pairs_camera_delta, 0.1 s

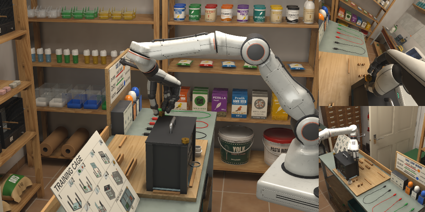R 9 13 1939, 1 95 33, 70 -24 67, 32, tips 22 39 177, 34 93 178, 9 92 178, -14 57 89, -31 55 81. Base. Camera 889, -1 -95 -32

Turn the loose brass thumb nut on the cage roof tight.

position x=-1 y=+0 z=+0 rotation rx=+0.0 ry=-2.3 rz=-0.9 grip=-1 thumb thumb_x=+0 thumb_y=+1 thumb_z=-1 index index_x=+0 index_y=-1 index_z=+0 middle middle_x=+0 middle_y=+1 middle_z=+0 ring ring_x=+0 ring_y=+0 ring_z=+3 little little_x=+1 little_y=+0 little_z=+2 | base forward=+0 left=+0 turn_left=+0.0
